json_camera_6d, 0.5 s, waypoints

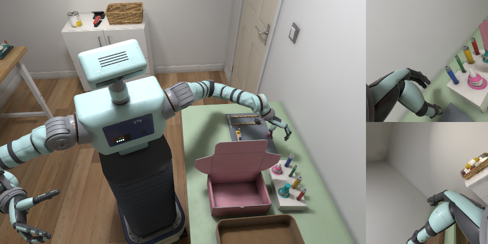R -309 210 550, 99 -15 -1, 10 73 -68, 81, tips 13 -10 103, 18 89 104, 3 90 105. L 454 73 1122, 14 84 52, -95 -4 31, 50, tips 12 -8 105, 20 -70 105, 5 -71 105. Base. Camera 1804, -2 -70 -72
{"right": {"position": [-0.309, 0.210, 0.550], "rotation": [-0.114, -0.669, -0.735, 0.104, 0.727, -0.678], "gripper": 0.081, "thumb": [0.013, -0.010, 0.103], "index": [0.018, 0.089, 0.104], "middle": [0.003, 0.090, 0.105]}, "left": {"position": [0.454, 0.073, 1.122], "rotation": [-0.285, 0.541, -0.792, -0.948, -0.039, 0.314], "gripper": 0.050, "thumb": [0.012, -0.008, 0.105], "index": [0.020, -0.070, 0.105], "middle": [0.005, -0.071, 0.105]}, "base": [0.000, 0.000, 0.000]}

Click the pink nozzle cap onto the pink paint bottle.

{"right": {"position": [-0.309, 0.210, 0.550], "rotation": [-0.114, -0.669, -0.734, 0.104, 0.727, -0.679], "gripper": 0.081, "thumb": [0.013, -0.010, 0.103], "index": [0.018, 0.089, 0.104], "middle": [0.003, 0.090, 0.105]}, "left": {"position": [0.461, 0.039, 1.193], "rotation": [0.281, 0.462, -0.841, -0.943, 0.295, -0.153], "gripper": 0.051, "thumb": [0.012, -0.007, 0.105], "index": [0.020, -0.071, 0.105], "middle": [0.005, -0.071, 0.105]}, "base": [0.000, 0.000, 0.000]}
